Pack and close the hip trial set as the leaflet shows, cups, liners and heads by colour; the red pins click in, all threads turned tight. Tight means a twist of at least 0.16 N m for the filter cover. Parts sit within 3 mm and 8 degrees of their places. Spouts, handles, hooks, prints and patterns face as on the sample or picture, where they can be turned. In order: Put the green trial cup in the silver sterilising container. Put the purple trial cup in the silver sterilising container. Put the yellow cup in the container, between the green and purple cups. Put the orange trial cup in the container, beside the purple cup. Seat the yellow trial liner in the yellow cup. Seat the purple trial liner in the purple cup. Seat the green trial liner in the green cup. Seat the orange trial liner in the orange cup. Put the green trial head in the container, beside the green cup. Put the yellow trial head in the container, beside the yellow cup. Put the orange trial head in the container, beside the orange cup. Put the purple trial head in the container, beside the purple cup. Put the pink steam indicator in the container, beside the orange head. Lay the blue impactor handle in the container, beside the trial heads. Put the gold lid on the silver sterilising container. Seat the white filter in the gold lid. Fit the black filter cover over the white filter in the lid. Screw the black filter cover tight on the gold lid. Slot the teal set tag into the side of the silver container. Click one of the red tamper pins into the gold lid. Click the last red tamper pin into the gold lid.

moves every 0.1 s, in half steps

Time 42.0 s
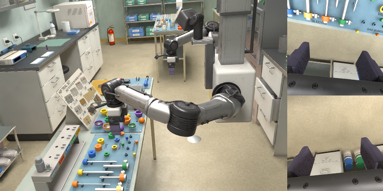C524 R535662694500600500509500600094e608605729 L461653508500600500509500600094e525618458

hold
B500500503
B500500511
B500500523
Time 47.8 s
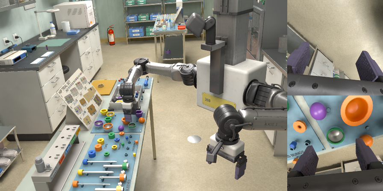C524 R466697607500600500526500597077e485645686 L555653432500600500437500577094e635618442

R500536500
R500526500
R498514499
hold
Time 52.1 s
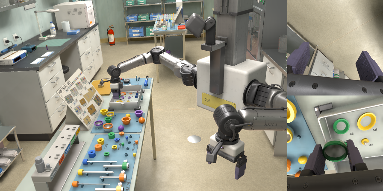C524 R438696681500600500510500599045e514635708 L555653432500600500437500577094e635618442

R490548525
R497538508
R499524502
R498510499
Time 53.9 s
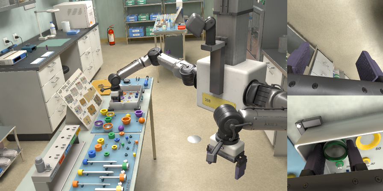C524 R437711684500600500510500600045e510636706 L555653432500600500437500577094e635618442

R500500500501500498503
R500490500
R500474500e511504506
R497450490499500502514
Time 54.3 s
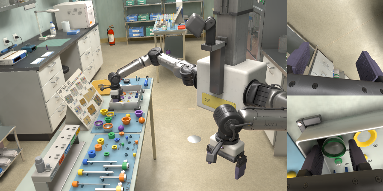C524 R437707684500600500509500600048e511636706 L555653432500600500437500577094e635618442

R494426482
R488420467500500500500
R477432439
R469454414
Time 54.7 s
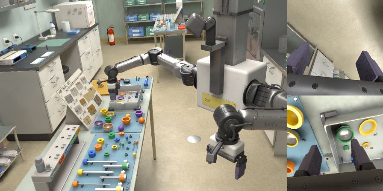C524 R433693675500600500509500600065e510636706 L555653432500600500437500577094e635618442

R464472400
R466486399
R466494399
R463500399
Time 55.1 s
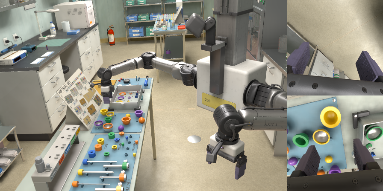C524 R426690655500600500510500600069e498640698 L555653432500600500437500577094e635618442

R461504398
R466508399
R467514400
R468524408
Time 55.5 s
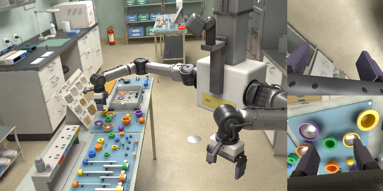C524 R419692634500600500509500600069e485645686 L555653432500600500437500577094e635618442

R471532418e452518439
R475536434e463514447
R483534451e474510462
R489532468
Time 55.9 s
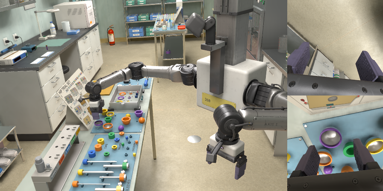C524 R414699621500600500509500600069e477648675 L555653432500600500437500577094e635618442

R494524482
R498514493
R500506497
hold
hold
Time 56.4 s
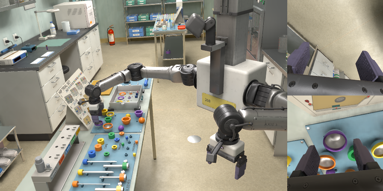C524 R413702620500600500509500600069e475649673 L555653432500600500437500577094e635618442

R500512500
R503526500
R504536498
R503536500
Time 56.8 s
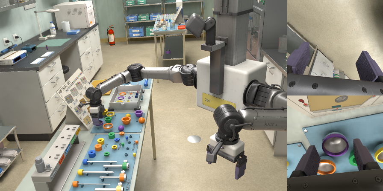C524 R414707620500600500509500600069e475650673 L555653432500600500437500577094e635618442

R500528500
R500518500
R500508500
hold
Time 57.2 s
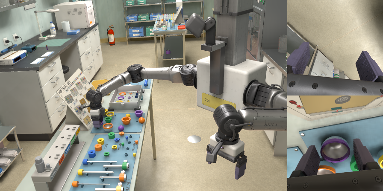C524 R414710620500600500509500600069e475652672 L555653432500600500437500577094e635618442

hold
R500500500500498500474
hold
hold
hold
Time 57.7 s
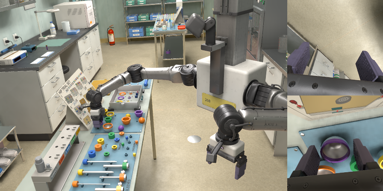C524 R414710620500600500509500600064e475652672 L555653432500600500437500577094e635618442

hold
hold
hold
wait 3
R499480502
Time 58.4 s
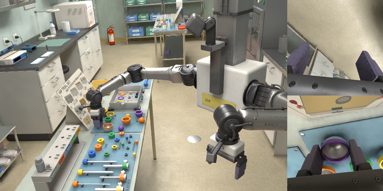C524 R414710620500600500509500600053e475652672 L555653432500600500437500577094e635618442

R502458507
R506436528
R512428553
R519436579
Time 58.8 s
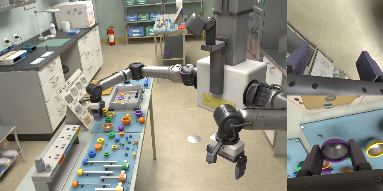C524 R415701623500600500509500600053e478648677 L555653432500600500437500577094e635618442

R525456597
R529476608
R530488611
R528494612
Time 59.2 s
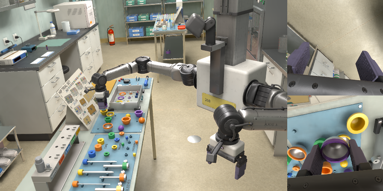C524 R421693646500600500509500600053e489643691 L555653432500600500437500577094e635618442

R528496612
R528500612
R528500612
R527500611e554486538
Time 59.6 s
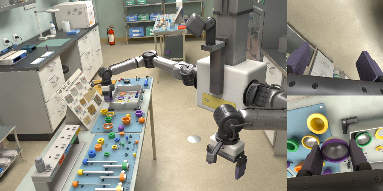C524 R427693669500600500508500600053e502638701 L555653432500600500437500577094e635618442

R527498614
R528500612
R530502613
R528504612
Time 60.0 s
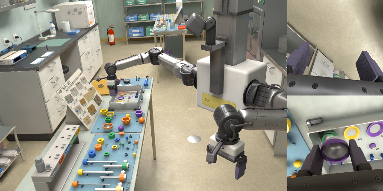C524 R432693689500600500508500600053e513635707 L555653432500600500437500577094e635618442

R526508608
R524516601
R523526590e518504509
R517534565e511510506
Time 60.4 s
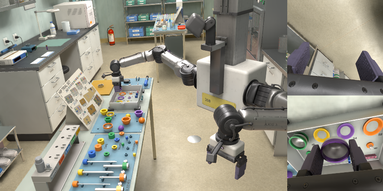C524 R438696713500600500509500600053e519634710 L555653432500600500437500577094e635618442

R510540539
R503534515
R499524504
R500512500
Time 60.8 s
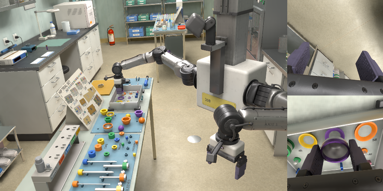C524 R440703718500600500508500600053e518636710 L555653432500600500437500577094e635618442

R500504500
hold
hold
R498514499
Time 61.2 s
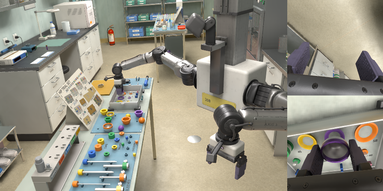C524 R440704718500600500509500600053e518636710 L555653432500600500437500577094e635618442

R500530497
R500534497
R500524500
R499512502
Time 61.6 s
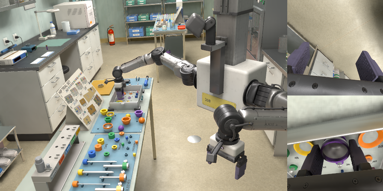C524 R440710718500600500509500600053e517637709 L555653432500600500437500577094e635618442

hold
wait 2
R501500498500500500510
R500500500500500500503
R500488500
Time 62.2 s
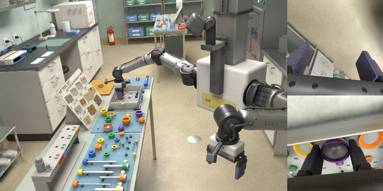C524 R439710718500600500509500600055e517637709 L555653432500600500437500577094e635618442

R500468500500502500500
R498452483500508500504
R493444454500520500500
R490452426500530500500
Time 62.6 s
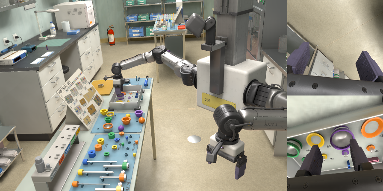C524 R439700712500600500518500598056e518635710 L555653432500600500437500577094e635618442

R487466410500536500500
R485482406498540499500e483502492
R486492405498540499500e479512491
R486496405500540500500e472512488
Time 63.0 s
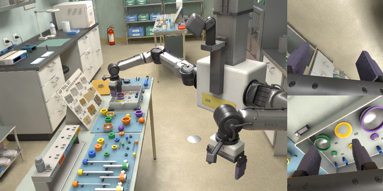C524 R436696693500600500544500590064e515635709 L555653432500600500437500577094e635618442

R486498405500540500500
R486500405500540500500
R486502405499540502500
R486504405499540502500
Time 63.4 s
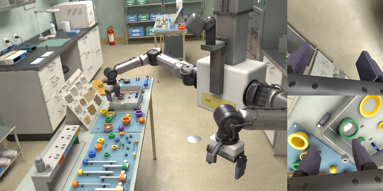C524 R433696673499600500567500574064e508636705 L555653432500600500437500577094e635618442

R486506405498540499500
R487508408498538499500
R486512415500536500500
R489514427500532500500
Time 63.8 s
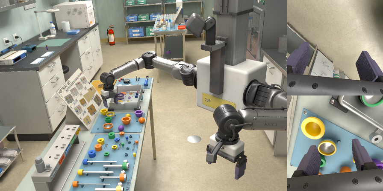C524 R430698655500600500585500553064e499639699 L555653432500600500437500577094e635618442

R492518440500526500500
R495518455500518500500
R497514472500512500500
R498508486
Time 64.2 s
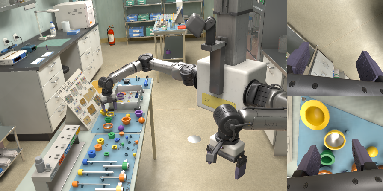C524 R429701647500600500590500543064e494642695 L555653432500600500437500577094e635618442

R499504494
hold
hold
R502514501
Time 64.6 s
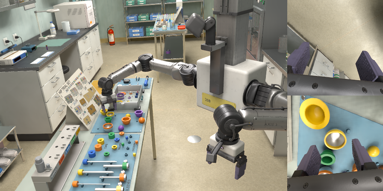C524 R429702646500600500590500543064e493642694 L555653432500600500437500577094e635618442

R502528501
R500536500500502500500
R500534500
R499528502
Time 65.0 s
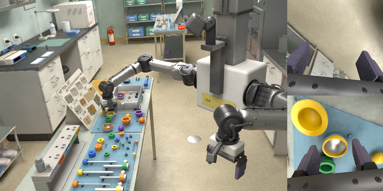C524 R429709646500600500591500542064e493643694 L555653432500600500437500577094e635618442

R499520502
hold
R500504500
hold
R500500500500500500475
R500500500
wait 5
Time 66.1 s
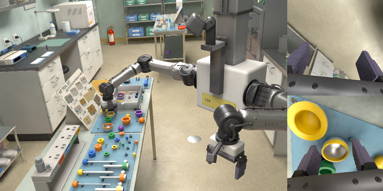C524 R429711646500600500591500542064e492643693 L555653432500600500437500577094e635618442

hold
hold
hold
hold
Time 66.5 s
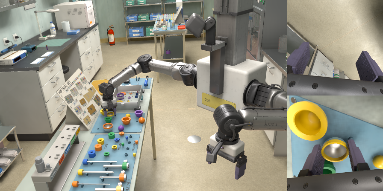C524 R429711646500600500591500542049e492643693 L555653432500600500437500577094e635618442

hold
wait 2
R502480501500498500500
R502458507500496500500
R503434528500484500500
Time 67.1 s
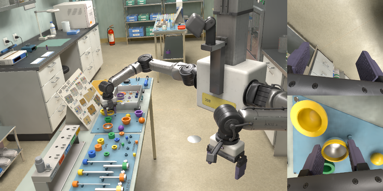C524 R429707647500600500590500543048e493642694 L555653432500600500437500577094e635618442

R506424553500470500500
R512436581500456500500
R517456601500446500500e556484542
R518476612500440500500e559484539
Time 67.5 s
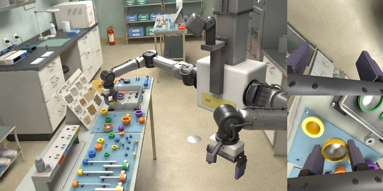C524 R431694662500600500575500567048e502638701 L555653432500600500437500577094e635618442

R519490615500436500500e557486535
R519500615501436498500
R518506612501436498500
R516516608500440500500
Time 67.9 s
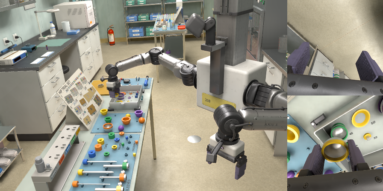C524 R435694685500600500538500592048e513635707 L555653432500600500437500577094e635618442

R515526594500448500500
R510536567502462501500
R506542541502476501500
R503536518500488500500
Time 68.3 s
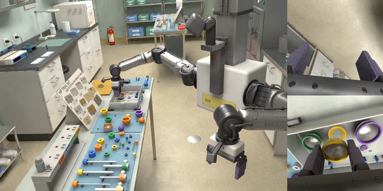C524 R438700700500600500511500599048e517634709 L555653432500600500437500577094e635618442

R501526506
hold
hold
hold
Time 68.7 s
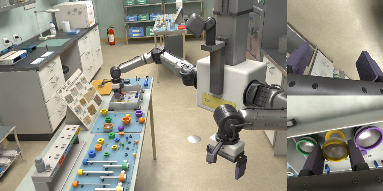C524 R438704701500600500509500600048e516635709 L555653432500600500437500577094e635618442

R501512498
R501522498
R501526498
R500524500
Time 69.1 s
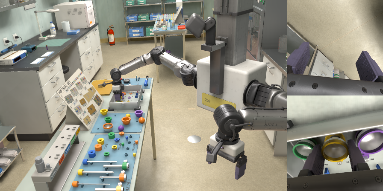C524 R438708700500600500509500600048e515635709 L555653432500600500437500577094e635618442

R498520499
R498514499
R500506500
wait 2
R500500500500500500510
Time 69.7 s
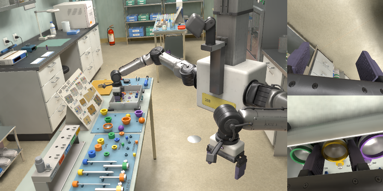C524 R438710700500600500509500600048e514636708 L555653432500600500437500577094e635618442

R500500500500500500504
R500490500
R500472500
R500452484500500500514e511500506
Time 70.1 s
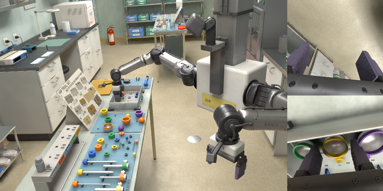C524 R438707700500600500509500600055e515635708 L555653432500600500437500577094e635618442

R495440458
R493444428
R492462404
R491478393
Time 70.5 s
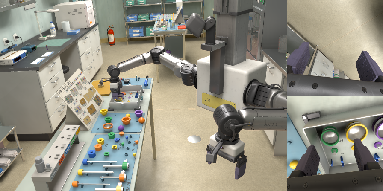C524 R436697685500600500509500600072e515635708 L555653432500600500437500577094e635618442

R490490387
R490494387
R490498387
R490500387
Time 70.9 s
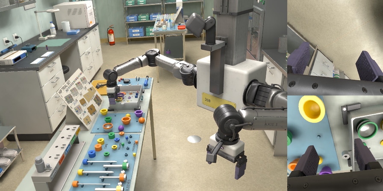C524 R434696662500600500509500600072e506637703 L555653432500600500437500577094e635618442

R490502387
R490500387500500500500
R492502389
R489502389
